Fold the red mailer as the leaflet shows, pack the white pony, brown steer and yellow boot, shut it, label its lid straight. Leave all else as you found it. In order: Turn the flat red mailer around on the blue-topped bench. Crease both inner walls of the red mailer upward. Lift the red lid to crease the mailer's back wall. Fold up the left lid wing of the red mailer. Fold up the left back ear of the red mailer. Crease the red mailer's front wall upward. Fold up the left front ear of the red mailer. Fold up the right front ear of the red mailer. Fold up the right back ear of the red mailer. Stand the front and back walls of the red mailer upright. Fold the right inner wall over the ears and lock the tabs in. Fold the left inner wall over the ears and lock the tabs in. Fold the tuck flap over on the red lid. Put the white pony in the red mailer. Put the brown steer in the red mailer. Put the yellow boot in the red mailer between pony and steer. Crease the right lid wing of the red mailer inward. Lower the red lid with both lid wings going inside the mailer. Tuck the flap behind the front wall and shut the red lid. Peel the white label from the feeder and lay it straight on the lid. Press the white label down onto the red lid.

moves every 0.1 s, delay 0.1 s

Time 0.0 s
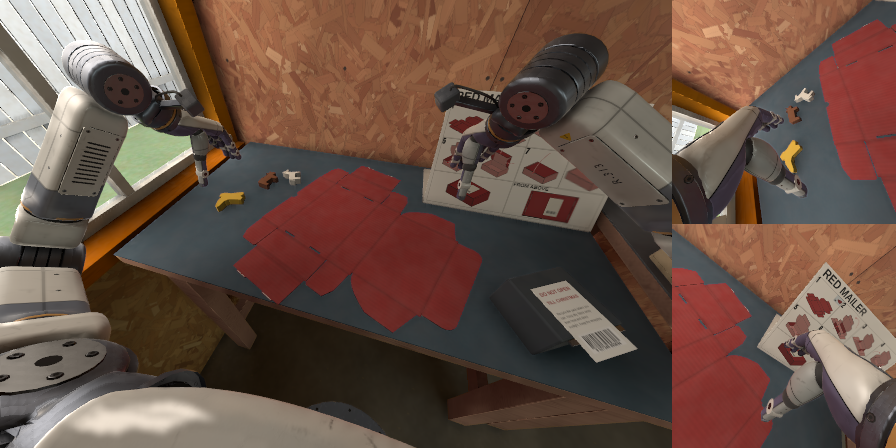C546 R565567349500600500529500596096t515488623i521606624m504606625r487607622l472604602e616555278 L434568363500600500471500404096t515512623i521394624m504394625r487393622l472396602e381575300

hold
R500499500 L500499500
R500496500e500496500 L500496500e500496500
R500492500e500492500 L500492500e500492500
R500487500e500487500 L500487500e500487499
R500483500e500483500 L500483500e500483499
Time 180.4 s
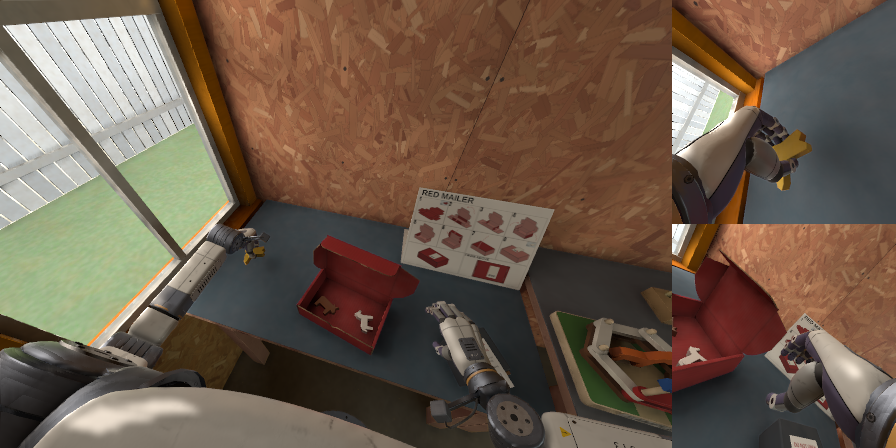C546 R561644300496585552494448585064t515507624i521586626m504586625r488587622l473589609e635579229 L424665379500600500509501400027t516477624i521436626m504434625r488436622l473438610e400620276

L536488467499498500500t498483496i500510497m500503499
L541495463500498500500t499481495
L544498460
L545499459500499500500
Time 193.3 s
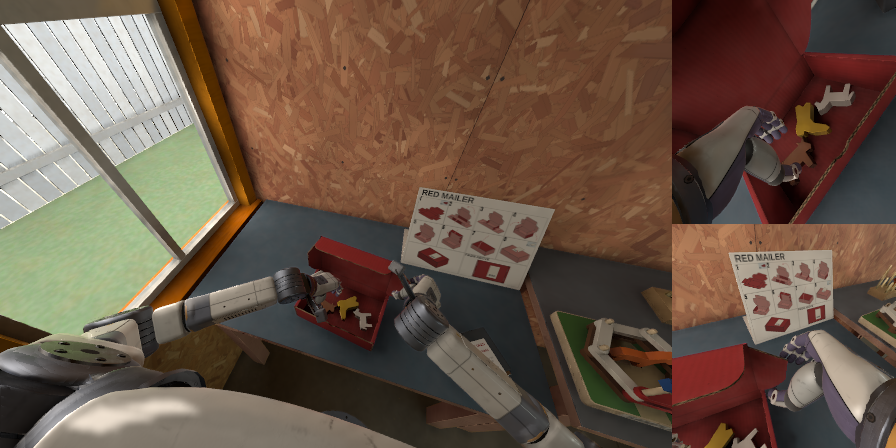C546 R548642326476586545587498550052t515513624i522580625m504581625r487584622l472583609e595625237 L493670333500600500424500434052t517486624i521417626m504420625r487420622l473417609e399613286

R509496490494481497500 L476465486i500502500
R509497491495481496500 L463478485500498500500
R508498493497481495500e529477494 L453488494501499499500
R507499498499482493500 L450493509502501497500
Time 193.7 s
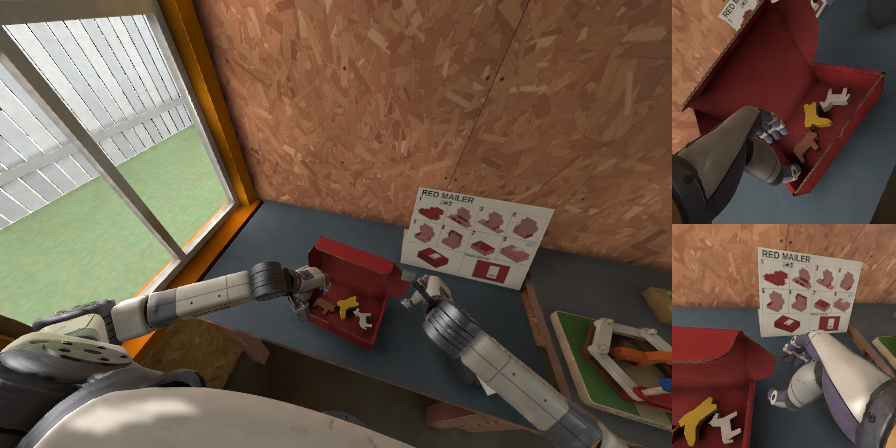C546 R552641321470590532570498571052t515513624i521580625m504580625r487581622l472583609e607618233 L482658328500600501426500433052t516486624i521419626m504420625r487420622l473417609e388604285

R508499504502483491500 L448495522503504496500
R509501510505485489500 L448495529503504496500
R509502512507486488500 L460494533503504495500
R509502512508486487500 L480490539503503493500
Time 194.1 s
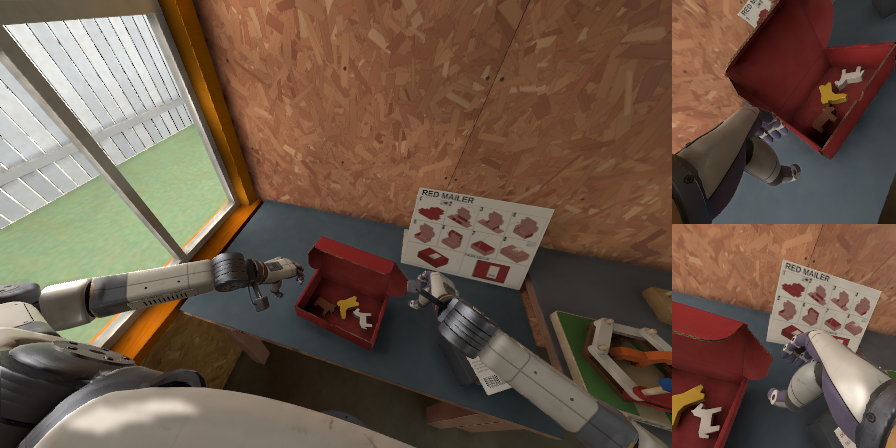C546 R555641322474592528554489584052t515513624i521580625m504580625r487581622l472583609e615610232 L465656335505600504423506436052t516486624i521419626m504420625r487420622l473417609e374583282

R509501512509485487500 L501486544503503490500
R509501512508485488500 L515484548503503488500
R509502512508486488500 L522483549503503487500
R508502512508486488500 L525483547503503487500
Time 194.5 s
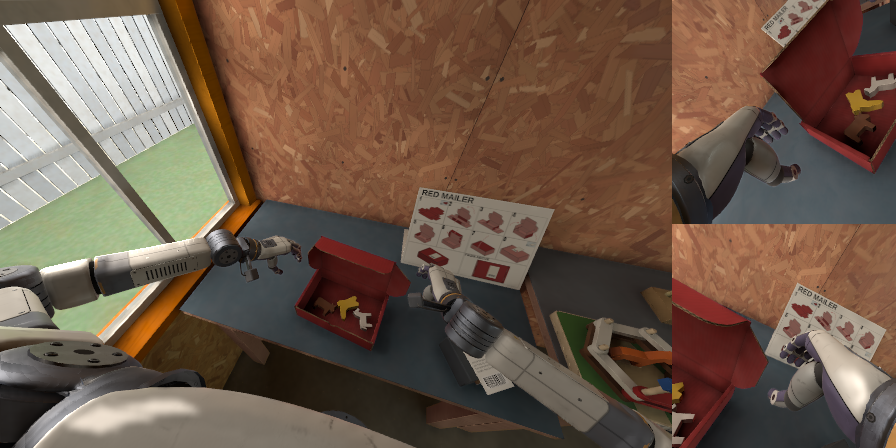C546 R559642328486593535530471591052t515513624i521580625m504580625r487581622l472583609e619606231 L464650355519598508422520440052t516486624i521419626m504420625r487420622l473417609e374579287

R503501511509486488500 L528484537504504486500
R497501510510487489500 L533485521507505484500
R488500508511488490500e498501503 L534488505508505484500
R482499507512488491500e495505504 L531492492507505487500
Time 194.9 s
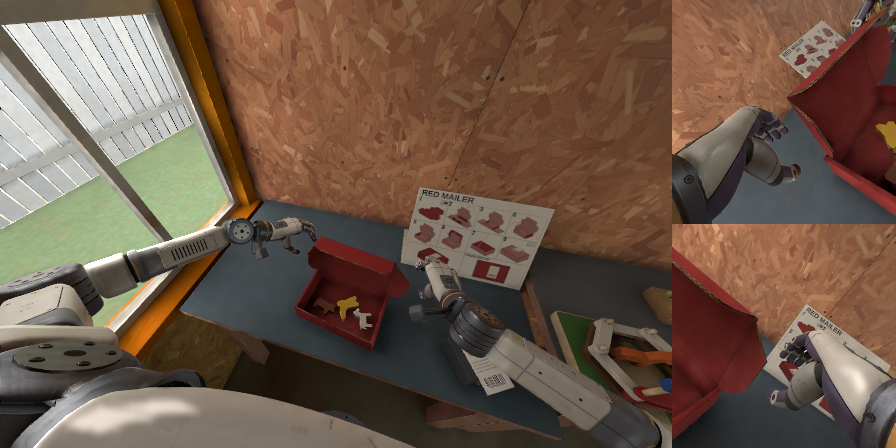C546 R560642332493589544507456590052t515513624i521580625m504580625r487581622l472583609e621604230 L476643367539591513425540447052t516486624i521419626m504420625r487420622l473417609e382588293

R482498505510490493500e494506503 L523496490504505492500
R490500502505495496500 L512499493502503496500
R497499501
hold
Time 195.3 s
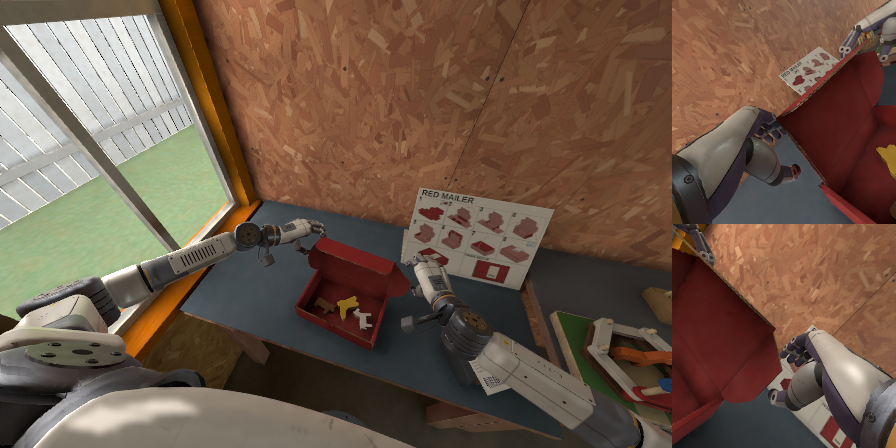C546 R555641335496585553493447584052t515513624i521580625m504580625r487581622l472583609e620606232 L484641365549586515427550453052t516486624i521419626m504420625r487420622l473417609e386596292

hold
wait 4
R497500502 L503500491
R493500503 L505500483500501500500
R488499501 L508500483498503499500
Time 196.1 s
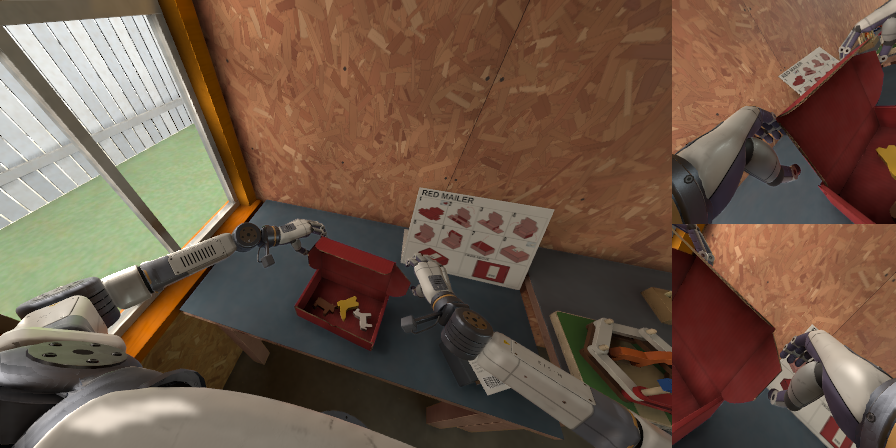C546 R554641335496585553493447584052t515513624i521580625m504580625r487581622l472583609e619606232 L485641364549586515427550453052t516486624i521419626m504420625r487420622l473417609e385596291

R486499496 L509500491495504498500
R482500494498497503500 L512501496492506496500
R480501495496494506500 L512501497491507496500
R478501497496492509500t501500500 L511501495493506497500
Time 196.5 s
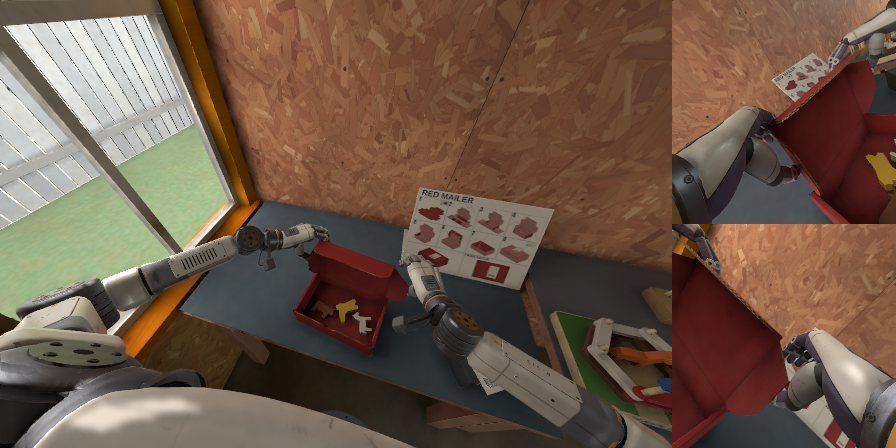C546 R550641335495585553493447585052t514513624i521580625m504580625r487581622l472583609e617608234 L488641359551586509426549454053t515487624i521419626m504420625r487420622l473417609e386597291

R477501498497491511500t502501500 L507501494496503498500
R478502500497490513500 L503502492498501499500
R478503500497490514500t503502501 L500503490498500499500
R479504499497493512500 L500505488498500499500t503498500
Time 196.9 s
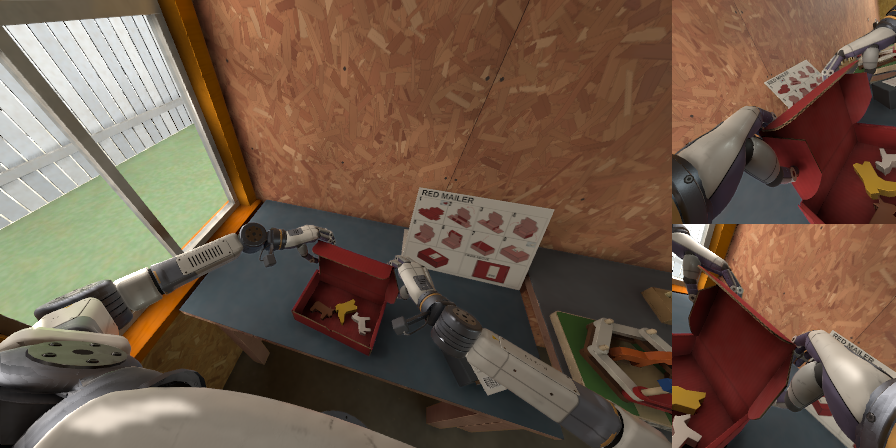C546 R540642333476585546489450586053t512512624i521580625m504580625r487581622l472583609e617608235 L491642356554584499425548455054t513488624i521419626m504420625r487420622l473417609e388600292

R480506497498496508500t505503501 L499506486t504497500
R484510492499498504500t505503500 L497509484
R488515486t506504500e493511491 L495514482t503497500
R491517483 L494518481
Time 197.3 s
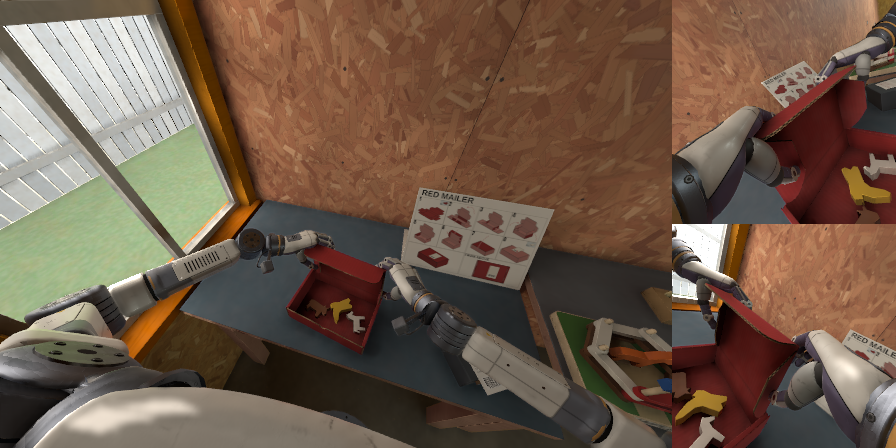C546 R532643331463583541489452587052t514513625i521580625m504580625r487581622l472583609e615609236 L490643351556583497426548454054t515488624i521418626m504420625r487420622l473417609e387600289

R492516484 L494520483t502497500i500503500
R495511491t504499500 L496516489t501497500i500501500r500503500l500504500
R497506497 Lt500494500i499504500m500501500r500504500
Rt504498500 Lt499490499i499509500m500503500
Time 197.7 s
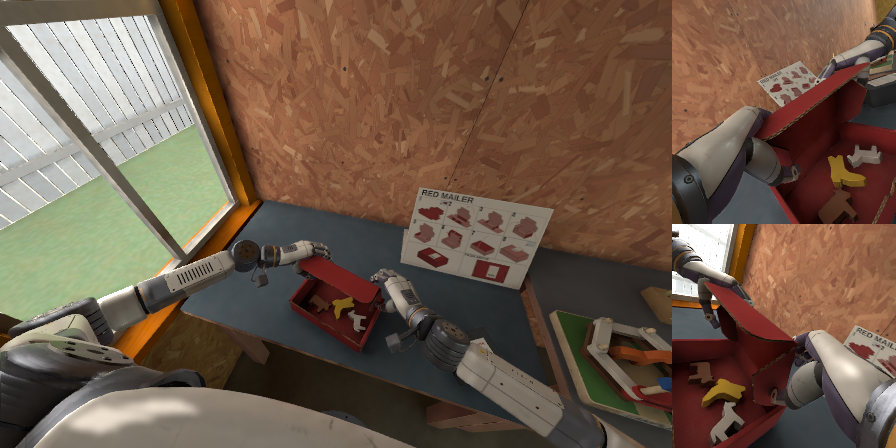C545 R529648326462583541489452587049t515516624i521580625m504580625r487581622l472583609e613613232 L488647346556583498426549454055t516487624i522414625m504420625r487420622l473418609e385601284

Lt500486498i499512499m500504499
Lt499490499i500510500
Rt503498501 Lt499496500i500507500m500501500
Lt499501500i500505500
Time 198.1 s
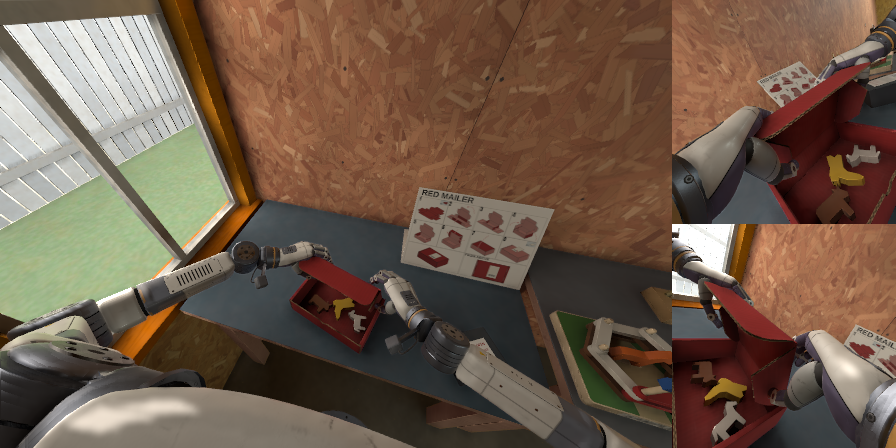C546 R529649326462583541489451587051t516514624i521580625m504580625r487581622l472583609e613613231 L488647345557582497426549454045t516479624i521415625m504422625r487423622l473421609e385601284

Lt499503500i500505500m500499500
Lt499504500i500504500
Rt502500500 Lt499503500m500499500
Lt500502500
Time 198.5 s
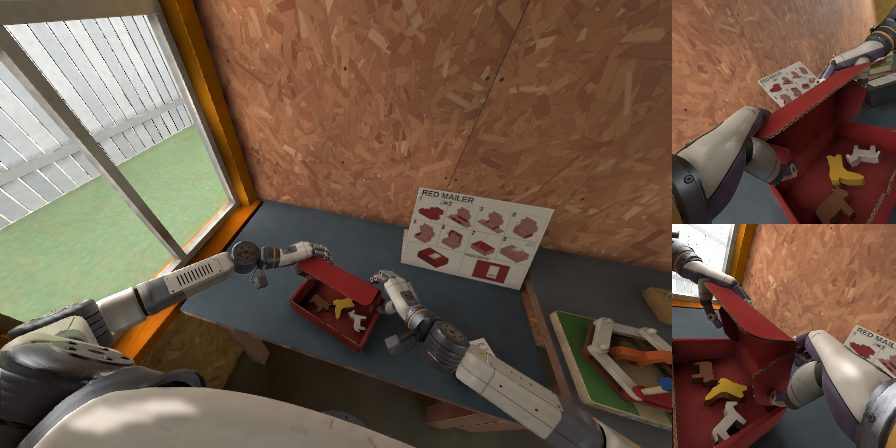C546 R529649326462583541489451587052t516513625i521580625m504580625r487581622l472583609e613613231 L488647345556582497426549454049t515481624i521414625m504421625r487423622l473421609e385601284

Lt500501500i499504500
Lt501501500
hold
Rt501501500 Lt501499500
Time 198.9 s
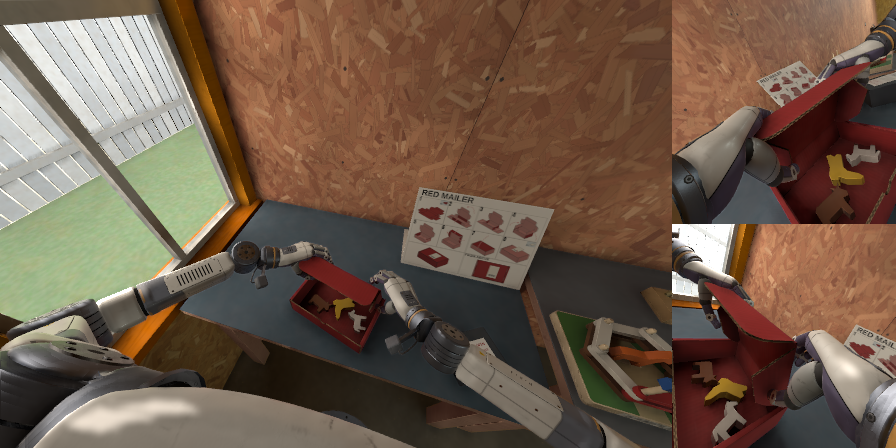C546 R529649326462583541489451587053t516513625i521580625m504580625r487581622l472583609e613613231 L488647345556583497426549454053t515485624i521414625m504420625r487423622l473421609e385601284

R497502499500503500500 L500506500500502501500t501496500i500506500m500501500
R494503497500505500500 L500506501500504501500t501494500i500507500
R491503496500506500500 L500506502499505501500
R491502496500507500500 L500506502499506502500t500496500e505500508
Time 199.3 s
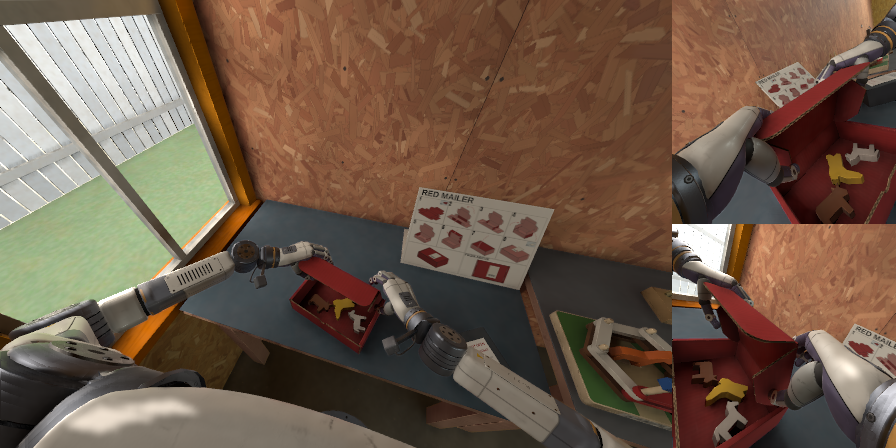C546 R528649325463583542490452587052t515513625i521580625m504580625r487581622l472583609e611615230 L488648345556583497425549456053t515485624i521414625m504420625r487423622l473421609e385602284

R491502496499507500500 L500506502499506502500t500499500i500506500e505500508
R492503496499507499500 L499507502499506502500i500505500e505501507
R493508496t503501499 L497513499t500501500m501500500e504504501
R493514495 L494520496i500505500e503506496
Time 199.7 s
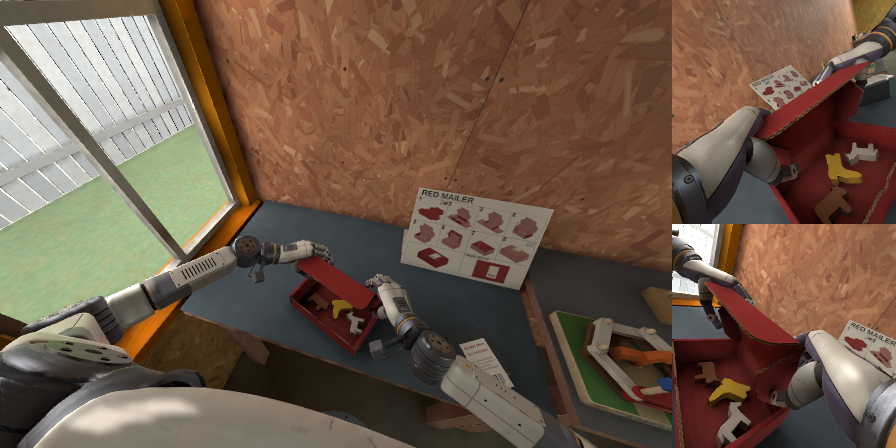C546 R525650323467583545498452588052t514513625i521580625m504580625r487581622l472583609e606620228 L487648346556583492421549463052t515484624i521413625m504420625r487423622l473421609e387603286

R494518495 L492527493m500501500e502508492
R495519494t503500500 L491529494t501496500i499512501m500505500e502508492
R497520494t503500501 L488530497t501488499i499514501m500508500e502506494
R500519493500501501500 L486527501t501479497i499519500m500512499r500503499e501503497
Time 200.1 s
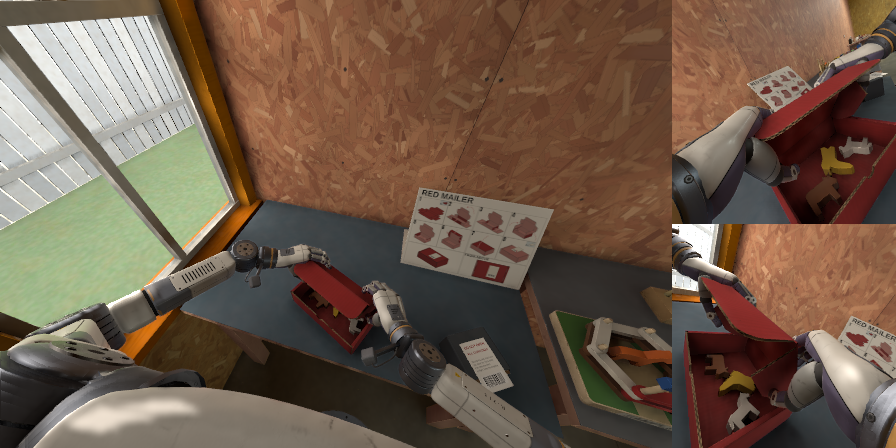C545 R522655321469584545499452588052t515514623i521581625m504580625r487581622l472583609e603623226 L485653345557582492422551464059t515485624i522409625m504414625r487419622l473421609e388605284

R501512496 L488521502t502469492i498525498m500515498r500505499
R501506499i499499500 L492516501498500505500t501474493i498523498m499515498r500504500
Rt499500500i499498500 Lt498485496i498520499m499514499r500504500
Rt498500500i500499500 Lt498507502i499511499m499508499r500502500
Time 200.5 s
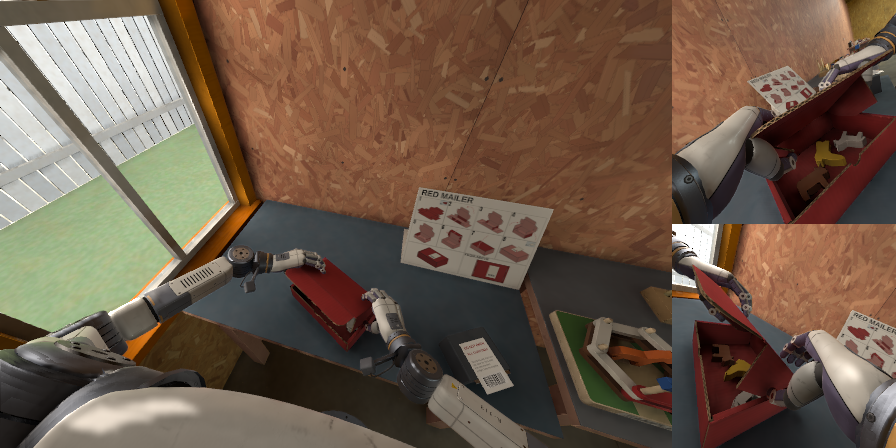C545 R522660318468583546500452588052t517514624i521581625m504580625r487581622l472583609e601624222 L481657345559581492423553465041t518470622i522413625m505415625r487418621l473421609e388608281

R500500501 Lt498515504i499506500m500505500r500502500
Lt498514503i499503500m500503500r500501500
L499506501t500509501i499502500m500502500r500499500
Lt502506501i499501500r500498500
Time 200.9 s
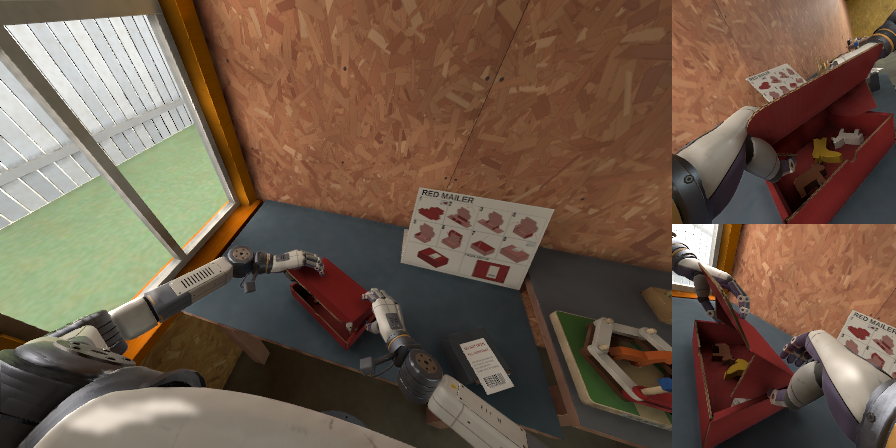C546 R522660318468583546500452588051t516514624i521580625m504580625r487581622l472583609e601624221 L481658345557581491422551465042t515475624i522418625m505419625r487421621l473421609e388607281

Lt502505501r500498500
Li499502500m499503500r500498500
Lt502502500i499502500
Lt502502500i499501500m499503500r500501500
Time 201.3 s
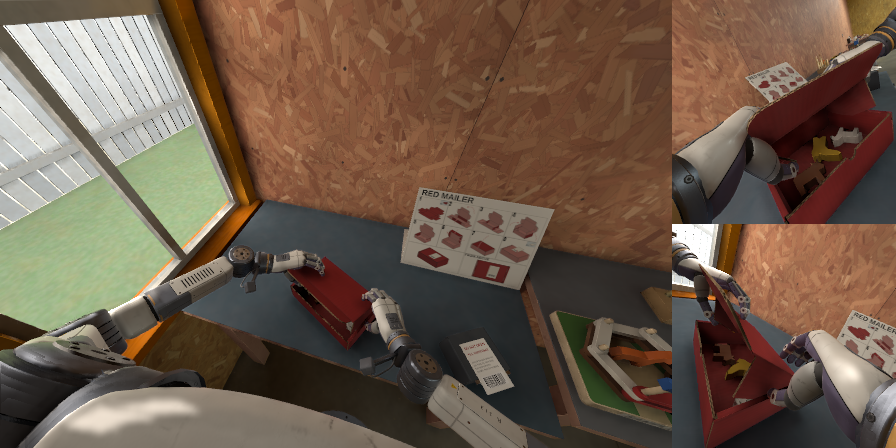C546 R522660318468583545500452588051t516514624i521580625m504580625r487581622l472583609e601624221 L481659345556582491421550464051t515482624i522416625m505417625r487419621l473421609e388607281

Lt501502500r500501500
Lt501500500
Lt502494499i500503500r500502500
Lt502489499i500505500
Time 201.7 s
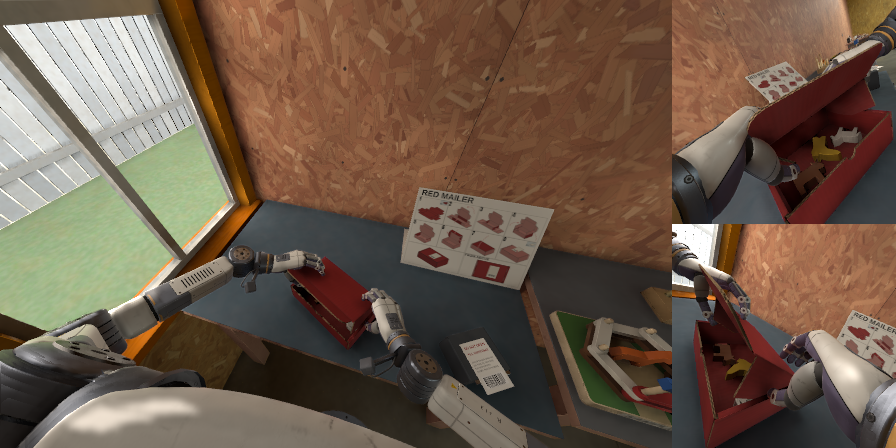C546 R522660318468583545500452588051t516514624i521580625m504580625r487581622l472583609e601624221 L481659345556582491421550465054t515485625i521415625m504417625r487418621l473421609e388607281

R502501502500499500500 L500504499499497502500t503486498i500506500m499505500
R506500504500498500500 L501503495499493502500t502491499i500505500
R509500505500497500500 L502503491499490502500t500499500i500504500m500504500r500501500
R510500505500496500500 L503503490499489503500t499504501i500503500
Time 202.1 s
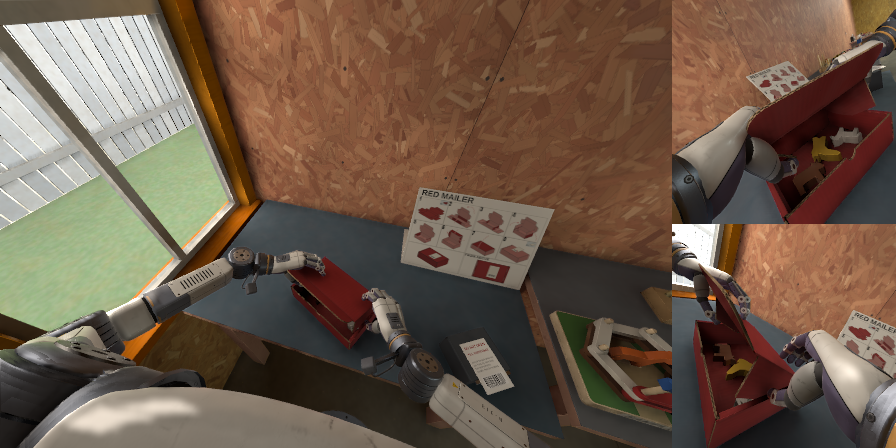C546 R523660318468583545499452588051t516514624i521580625m504580625r487581622l472583609e602623221 L481659344557582493422550461045t518476624i522416625m504417625r487419621l473421609e387607280

R510500506500496500500 L504503490499489503500t499505501i500502500
R510500507500496500500 L504503490500489502500t499504500i499501500m499503500
R510501507500497500500 L504504490500488502500t500503500
R509501506500497500500t499500500 L504504490499488502500t501503500
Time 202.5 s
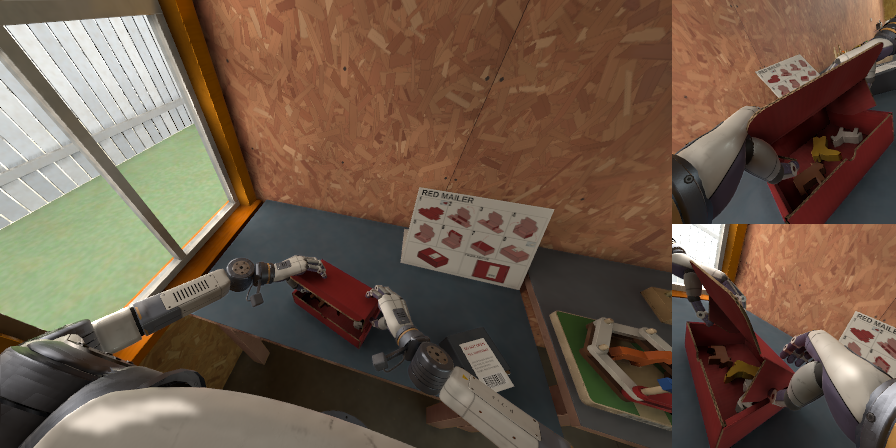C546 R527660321465583543495452588051t515513624i521580625m504580625r487581622l472583609e606620223 L483658340556583501428549451051t516482624i522416625m505417625r487419621l473421609e384605275

R506500505500497500500 L503503492499491501500t501502500
R503500503t501499500 L501503495t502497500i500502500r500502500
Lt502492499i500504500m499504500
Lt503488499i500505500
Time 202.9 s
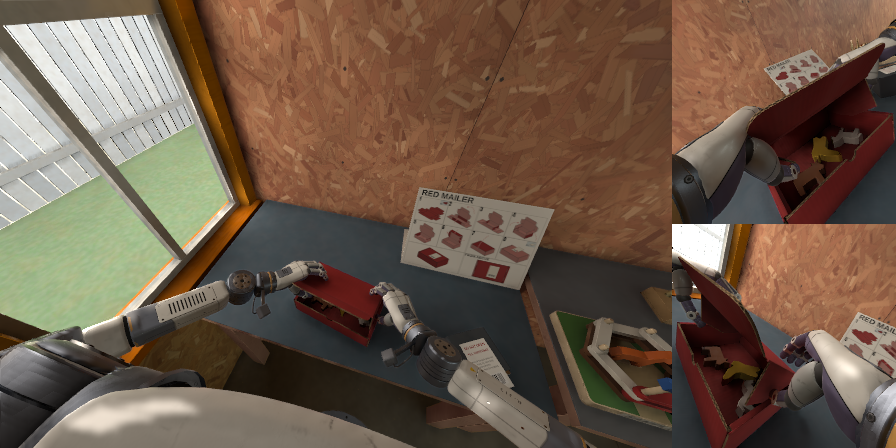C546 R529660322464583542491452587051t513513624i521580625m504580625r487581622l472583609e609618225 L484658338556582507434550443054t515485624i521415625m504417625r487419622l473421609e382604273

Rt503500500 Lt502491499m500504500
Lt500498500i500503500r500501500
Lt499502500i500502500
Lt499505500i500501500m500503500
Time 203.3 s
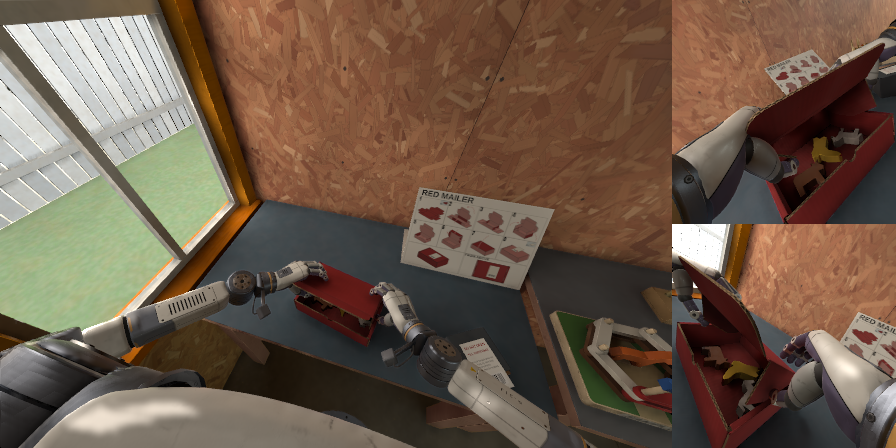C546 R529660322464583542491452587051t514514624i521580625m504580625r487581622l472583609e609618225 L485658337557582507435550443046t518478624i521416625m504417625r487419622l473421609e382604273

R500504502t503499500 Lt499504500
R501508504 Lt500503500m499502500
R502510505t503499501
R503509505 L498503500t502498500m499503500r500502500
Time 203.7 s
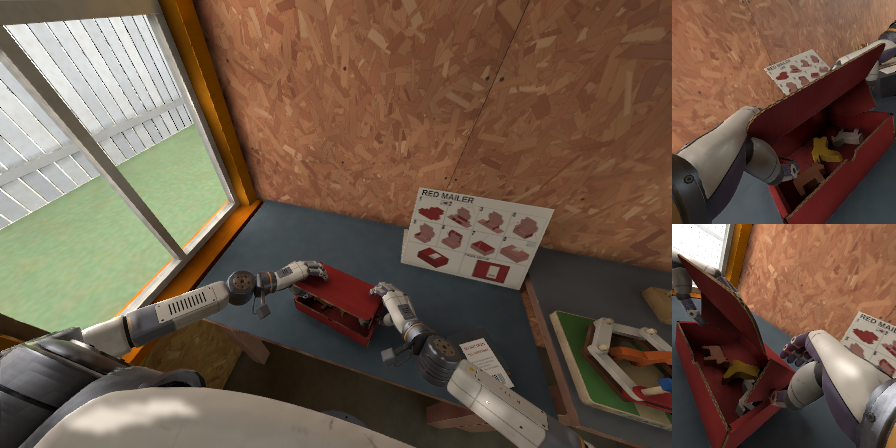C546 R530661323464583542491452587052t515513624i521580625m504580625r487581622l472583609e608618225 L484658337556582507435550443053t515483624i522416625m504417625r487419622l473421609e382604273

L494502500t502493500i500503500
Rt500496501 L489501499499500502500i500504500m500504500
R501507502t498494500 L484499501499501502500t501494499
Rt496492500 L481498503499503502500t500498500i500503500r500501500
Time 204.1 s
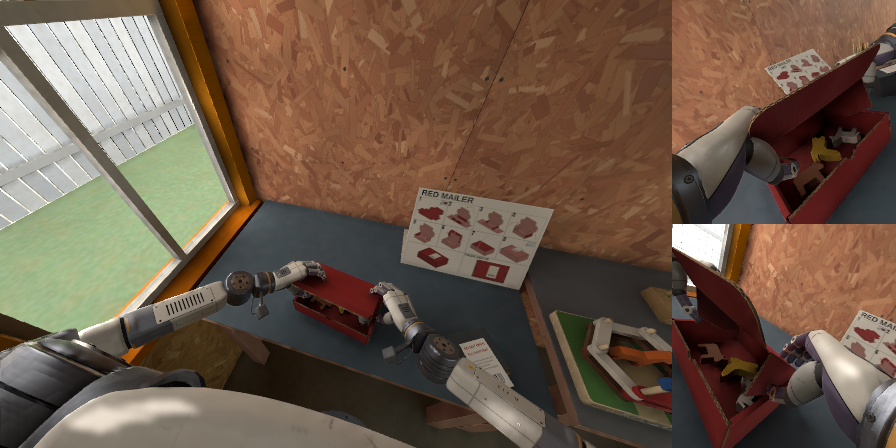C545 R530662324463583542491452587047t519518624i521581625m504580625r487581622l472583609e608618226 L483658338556582507435550443051t516482624i521415625m504417625r487419622l473421609e381603272

Rt494490500 L478498508499506501500t499501500e496494500
Rt493489500i499498500 L480498512499509501500t499503500r500501500
Rt492488500 L492501519500510500500t499501500i500503500m500504500l500503500
Rt491487500 L506505523500509500500t499501500i500503500
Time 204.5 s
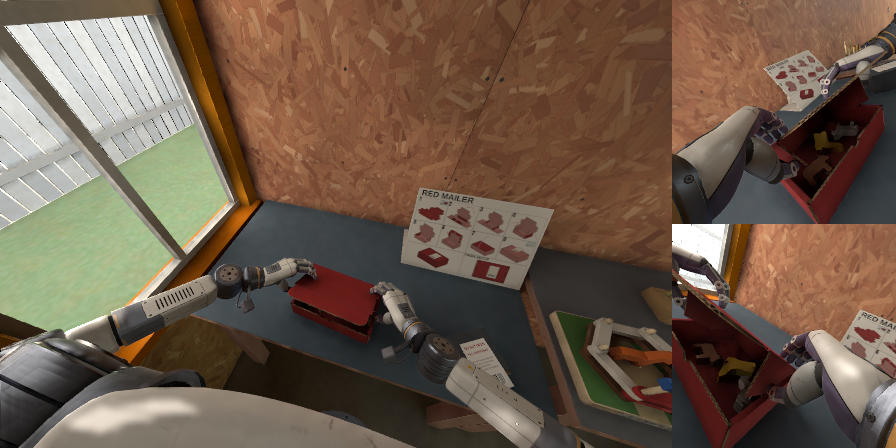C546 R530663324463583542491452587047t520518624i521581625m504580625r487581622l472583609e608619226 L475657339555583503430548447048t516481624i521417625m504419625r487420622l473421609e380601271

Ri500498500 L518508525500508500500
Rt491486500 L520508525500507501500t499505500m500498500r500498500l500495500
Rt491486500 L514505517500505501500t500506500
Rt490485500 L506502507t500505500l500495500
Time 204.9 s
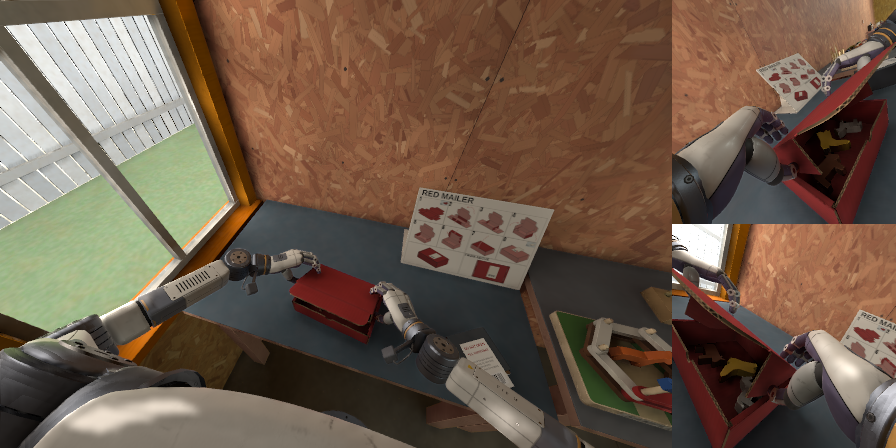C546 R530662324463583542492452587048t518517624i520581625m504580625r487581622l472583609e608619226 L480660348555583496424548456049t515484624i521420625m504422625r487421622l473422609e388607280

Rt490485500i501498500
Rt490484500
Rt490484499
Lt500499500
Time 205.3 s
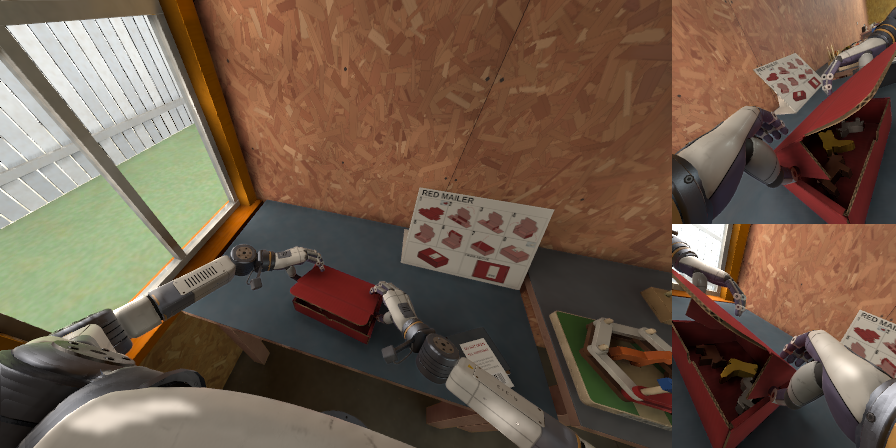C546 R530662324463583542492452587049t516516624i521580625m504580625r487581622l472583609e608619226 L481660350555584495423548458054t515489624i521420625m504420625r487419622l473417609e390608282

Rt490483499 L501501501
L501502502
Rt490482499 Lt501498501
hold
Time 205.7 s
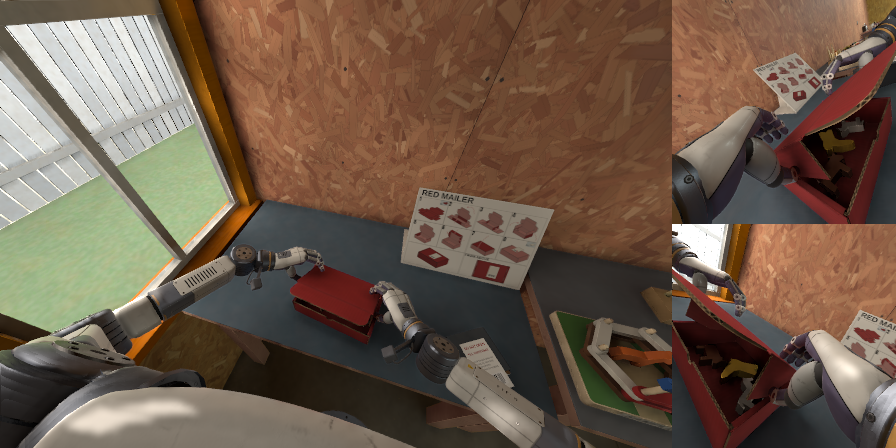C546 R530662324463583542492452587049t515516624i521580625m504580625r487581622l472583609e608619226 L481660350555584495423548458054t515489624i521420625m504420625r487419622l473417609e390608282

Rt491482498 Lt501498500
hold
Rt491482498 Lt500498500
Rt492468495i500514500m500513500r500513500l500509499 L500502501
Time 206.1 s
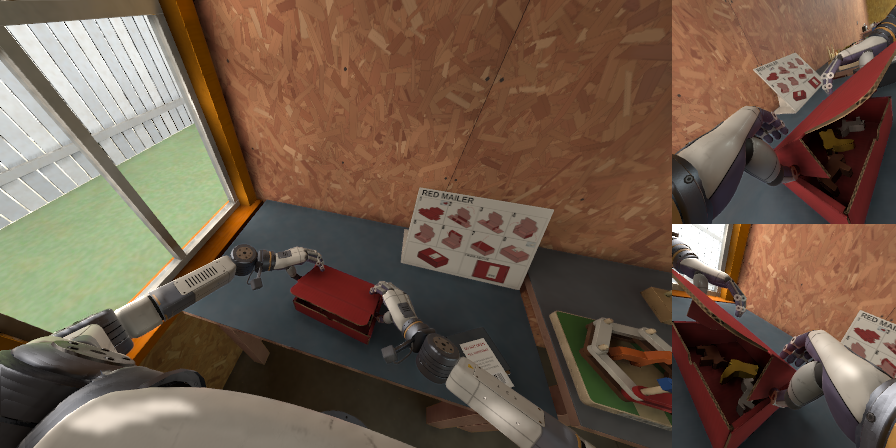C546 R530662324463583542492452587050t514515624i521579625m504580625r487581622l472583609e608618226 L481660350555584495423548458053t515487625i521420625m504420625r487419622l473417609e390608282

Rt493466495i500517500l500510498 L500505502
Rt494467495 L499509502
Rt495470494i500503500l500504499 L499511503t500501500
R504509498t495471493i500498500l500503499 L499510503i499501500
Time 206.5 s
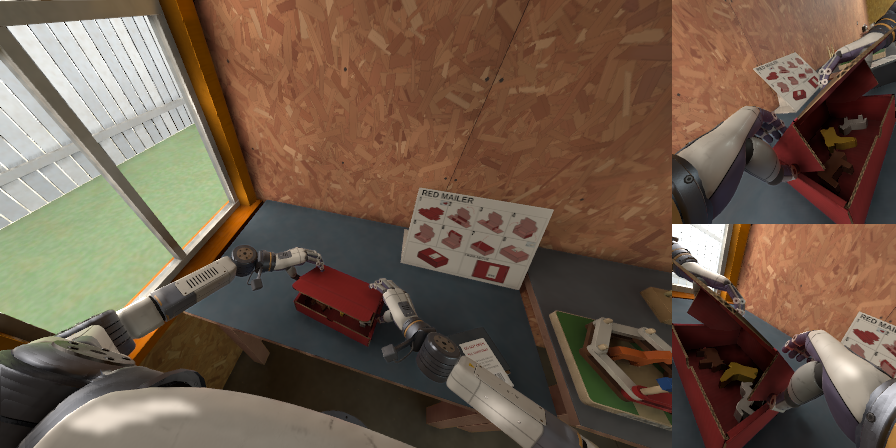C545 R530661325463583542491452587072t514507625i521595625m504592625r487594622l472592608e609618227 L481661351555583495423548458051t516485625i522419625m504420625r487419622l473417609e391609282

R507502496t495471492 L500509502499500500500t498504500
R512493495500501499500t494475492e511492494 Lt496506500i499504500
R514480495501503499500t500500499e515487495 Lt495508500
R514468494499507497500t504515504l500499500 Lt494509500i499505500
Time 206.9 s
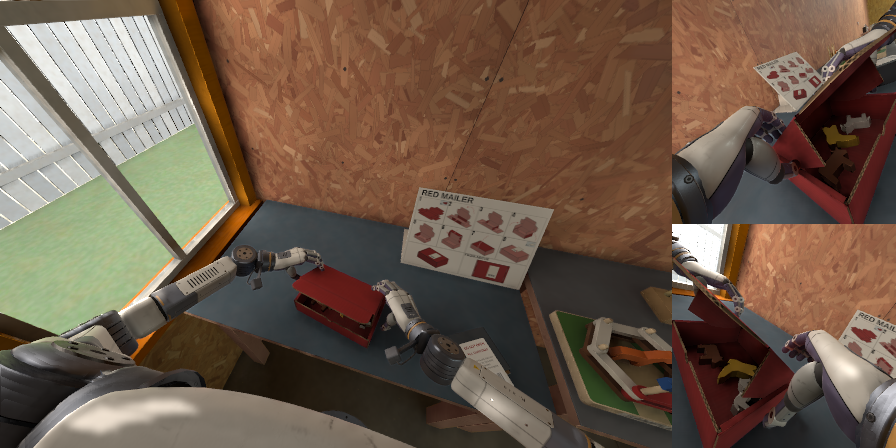C546 R532659323464584541491453588096t510480619i521593625m504593625r487594622l472595607e611616226 L480662351555583495423548457048t519481624i521417625m504419625r487419622l473417609e391610282

R507457493497513495500t505517505 Lt493510500
R494451495495518493500t503512503l500501500 Lt493511500i499505500
R480453495494520491500e469523531 Lt493512500i500505500
R467458497493521491500t501503501e446534544 Lt492512500i500505500
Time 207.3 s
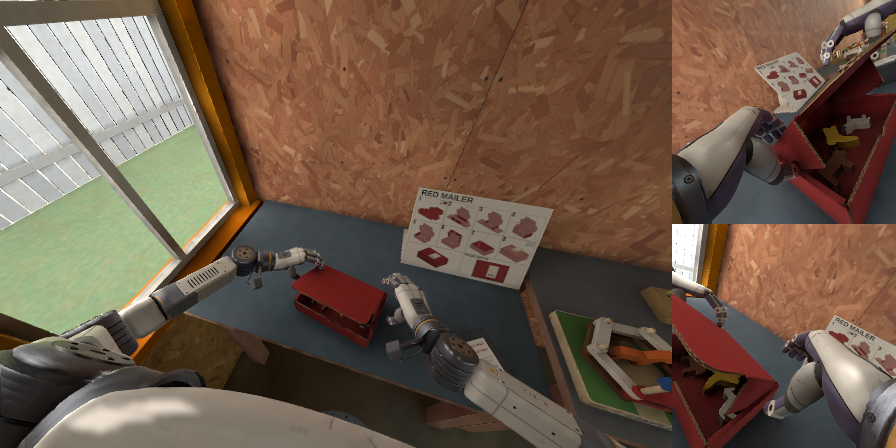C545 R535644320476587543503456590081t514497624i521593625m504593625r487594622l472594607e613613227 L480662351555583495424548457049t518482624i520418625m504419625r487419622l473417609e391610282

R459466501493521491500e426536551 Lt492513500i500505500
R453474507493521491500e412530554
R448483513493520492500e407519553 Lt492514500
R446491517494518492500e411507546 Lt491514500
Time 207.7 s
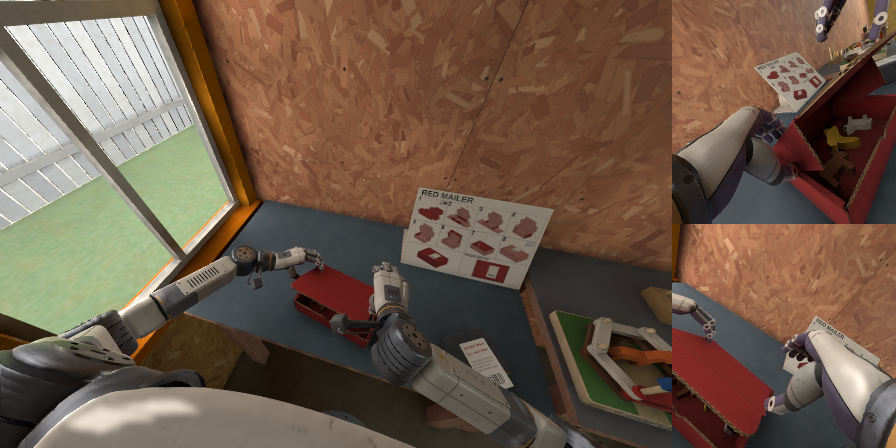C545 R522630320498592539524462589078t515500625i521593625m504593625r487594622l472595607e588626246 L481662351555583495424548457049t517483624i521419626m504419625r487419622l473417609e391610282

R448496518495515493500e423496539 Lt491515500
R455502517497510495500e446487534
R464509515498505498500e470483531 Lt491516499i501504499
R477512512e488486522
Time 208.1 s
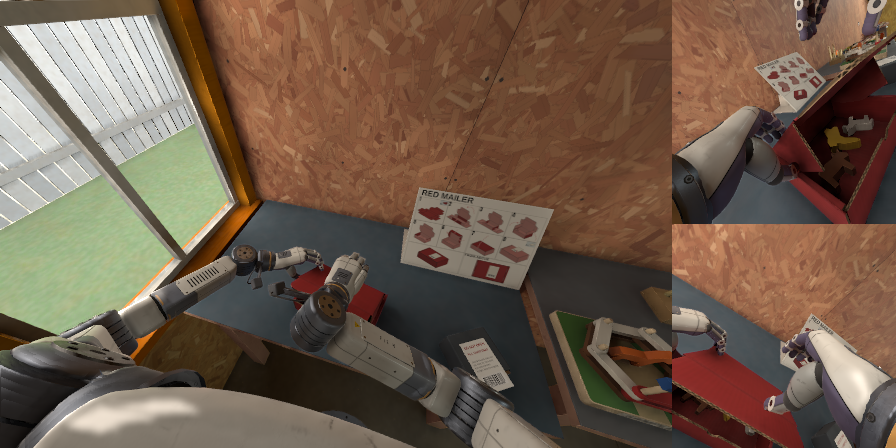C545 R505628325513594532538465586078t515500625i521593625m504593625r487594622l472595607e558626262 L481662351555583495424548457049t516484624i521420626m504419625r487419622l473417609e391609282

Re496493511 Lt491517499
R497503503500500500500 Lt491517499
Lt491517499
Lt491518499i500503500
